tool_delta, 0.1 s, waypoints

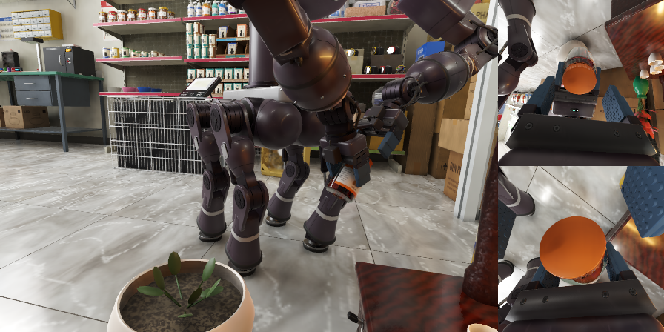R 247 158 679, 32 93 19, 50 1 -86, 70. L 299 93 706, -53 79 -32, 51 -1 -86, 79. Camera 536, 0 20 98, 100 -2 0

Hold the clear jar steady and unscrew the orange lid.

R500501499500500500484 L500495537500500501500
